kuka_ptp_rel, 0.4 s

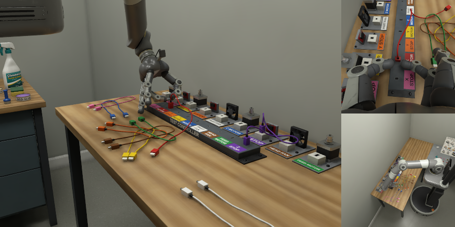R joints -20 82 24 65 147 -96 101, 598 170 52, -1 -70 -71, -100 7 -5, 16, tips 0 -22 158, 30 97 175, 0 17 160, -30 105 172. Torso joints 974. Base. Camera -84 -749 378, 57 76 -31, 80 -60 -1

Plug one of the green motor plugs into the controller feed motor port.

PTP_REL {A1 4.80, A2 -8.02, A3 4.37, A4 12.85, A5 -5.70, A6 11.16, A7 1.21}
GRIP(19.5)
SET_thumb({thumb_x 0.0, thumb_y 1.4, thumb_z 0.1})
SET_index({index_x 0.0, index_y 16.9, index_z -11.4})
SET_ring({ring_x 0.0, ring_y 13.3, ring_z -11.0})
